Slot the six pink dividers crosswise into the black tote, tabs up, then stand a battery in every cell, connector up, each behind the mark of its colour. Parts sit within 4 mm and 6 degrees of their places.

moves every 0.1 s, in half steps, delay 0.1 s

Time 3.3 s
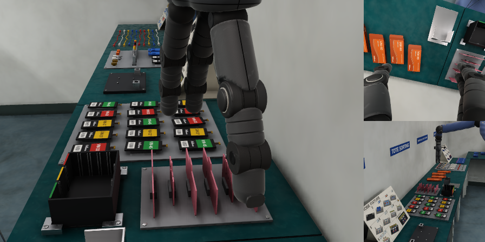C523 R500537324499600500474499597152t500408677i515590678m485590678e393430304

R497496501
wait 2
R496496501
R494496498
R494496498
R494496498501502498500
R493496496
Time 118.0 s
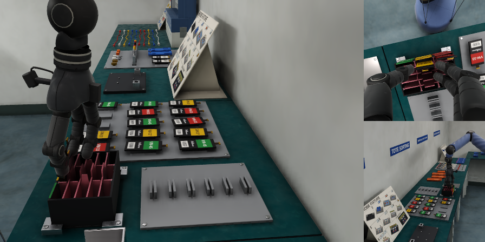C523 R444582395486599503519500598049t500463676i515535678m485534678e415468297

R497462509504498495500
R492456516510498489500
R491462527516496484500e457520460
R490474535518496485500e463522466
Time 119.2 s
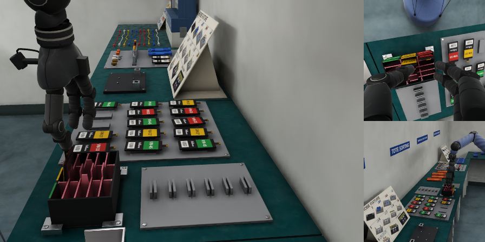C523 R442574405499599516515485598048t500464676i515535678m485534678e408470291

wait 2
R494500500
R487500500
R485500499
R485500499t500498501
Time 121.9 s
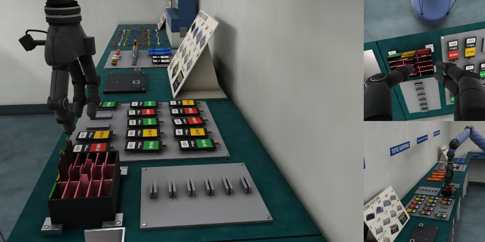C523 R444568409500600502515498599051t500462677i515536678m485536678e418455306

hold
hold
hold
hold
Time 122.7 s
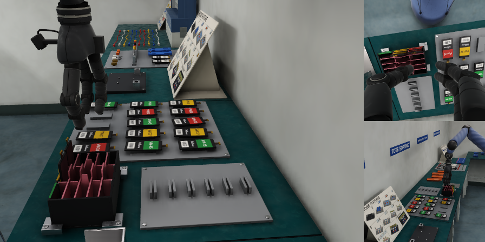C523 R449569421499600501510499599051t500462677i515536678m485536678e428450319

R532516598501490498500e559484592
R532522593501490498500e560498590
R534528594503490499500e556506589
R534532594503490499500e554510588
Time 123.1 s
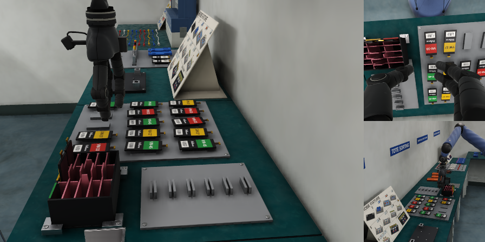C523 R456574441500600501503499600051t500462677i515536678m485536678e441447341

R532534593503490499500e550514589
R532532593501490498500
R532532593501492498500
R532532593503490499500
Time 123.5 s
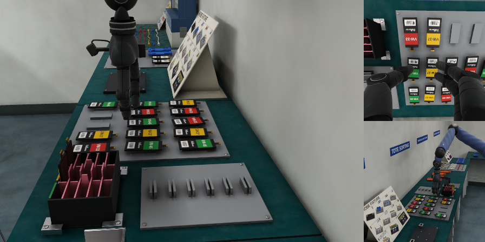C523 R464582460499600501496499600051t500462677i515536678m485536678e452449362

R532534593503490499500e535524588
R532534591501490498500e531520589
R529528584501492498500e525522582
R523522569503494499500e519522563
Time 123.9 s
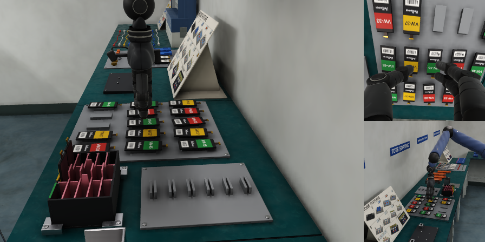C523 R471589479499600501489499599051t500462677i515536678m485536678e459453382

R514512541503496497500e512518534
Re506510508
hold
hold
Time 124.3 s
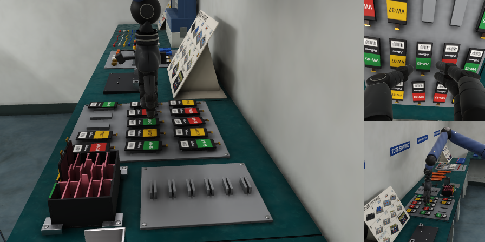C523 R473591484500600502487498599051t500462677i515536678m485536678e460455386

R497498501500500500500
hold
hold
hold
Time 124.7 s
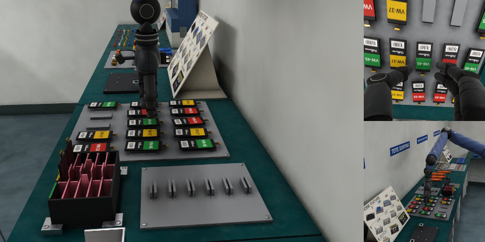C523 R473591484500600502487498599051t500462677i515536678m485536678e460455386

R498516499
R500534500
R500544500
R499538502
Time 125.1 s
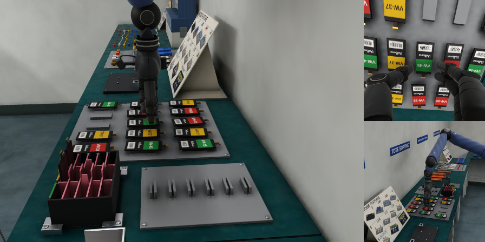C523 R473597484500600502487498599051t500462677i515536678m485536678e462459387

R497524503
R497510503
hold
R497498501
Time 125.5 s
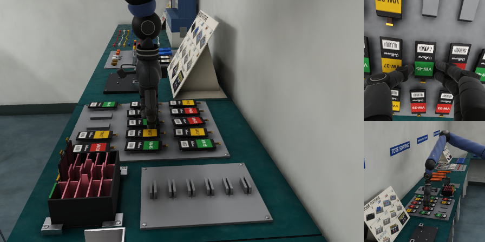C523 R473601484500600502487498599051t500463677i515536678m485536678e463462388

R497498501500502500500t500509500i500492500m500492500
Rt500502500i500499500m500499500
Rt500505499i500497500m500497500
Rt500507498i500495499m500495499
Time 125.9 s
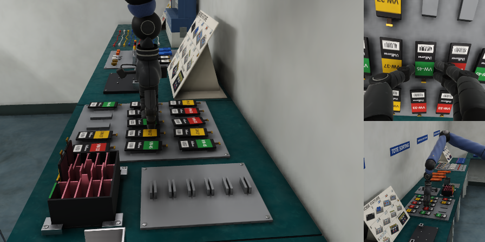C523 R473601484500600502488498599045t500466677i515533678m485534678e463462388

Rt500510497i500493498m500493498
hold
R501478498t500509498i500492499m500492499e494488498
R503444492e484466484
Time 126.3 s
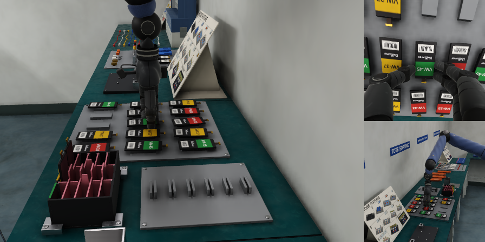C523 R474600484500600502488498599041t500468676i515532678m485532677e463461387

R517432474e481462464
R538452443i500493498e484478442
R554478421e488496430
R559494412e488506428
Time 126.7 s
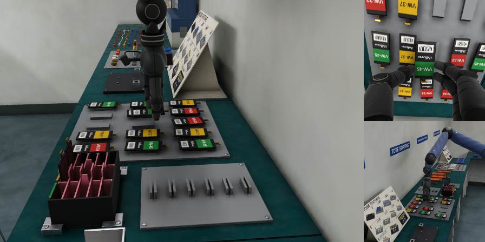C523 R479590475500600502488498599041t500468676i515531678m485532678e459455380

R561500413e492528423
R559498414498502499500e495542420
R559498412
R559498412
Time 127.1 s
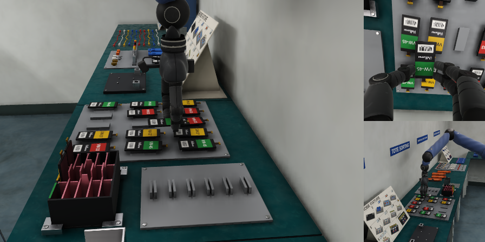C523 R494590454499600502489498599041t500468676i515531678m485532678e456460360

R561498415e489528439
R561498415e490538437
R559500412499502497500
R559500412
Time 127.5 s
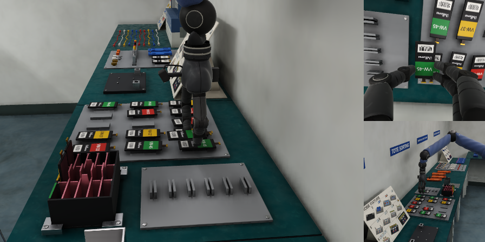C523 R507591435499600503489497599041t500468676i515531678m485532678e453466346

R559498412
R559496414e490508473
R559498414498502499500e491506478
R559498414e494510481
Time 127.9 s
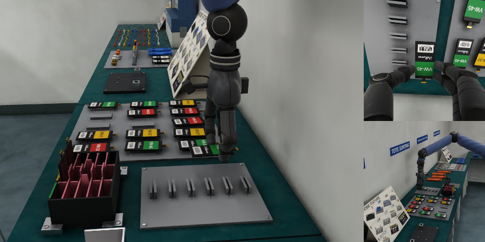C523 R520591417499600502490498599041t500468676i515531678m485532678e450467339

R552514423
R538536443e507546485
R521542469e510556489
R508526488
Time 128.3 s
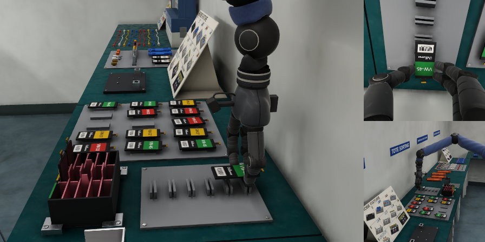C523 R528596404499600502491498600041t500468676i515531678m485532678e450472336

R500506500t500505499i500497499m500496499
Rt500501500i500499500m500499500
Rt500498500i500501500m500502500
Rt500497500i500503500m500503500
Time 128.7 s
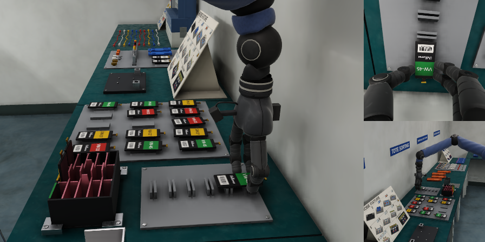C523 R529599403500600502491498600044t500466677i515532678m485533678e450476335

R497498501t500497500i500503500m500503500
hold
hold
Rt500499500i500501500m500501500
R504498501500508500500
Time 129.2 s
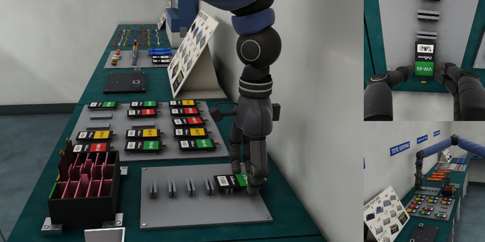C523 R529599403500600502491498600049t500463677i515535678m485535678e450476335

R516500501500520500500
R525502500500528500500
R530500500500530500500
R521498501500524500500
